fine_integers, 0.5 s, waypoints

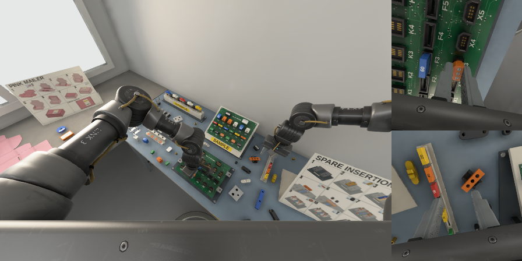R 448 -379 118, 0 0 -100, 57 82 0, 45. L 374 13 53, 1 0 -100, -79 61 0, 14. Base. Head 0 52. Camera 124 0 740, 62 0 -79, 0 -100 0
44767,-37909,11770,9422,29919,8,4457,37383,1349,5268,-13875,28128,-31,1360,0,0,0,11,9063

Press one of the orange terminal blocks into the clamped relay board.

44829,-37954,11682,9428,29927,8,4458,37393,1351,3332,-13893,28123,-17,0,-12,0,-1,13,9063
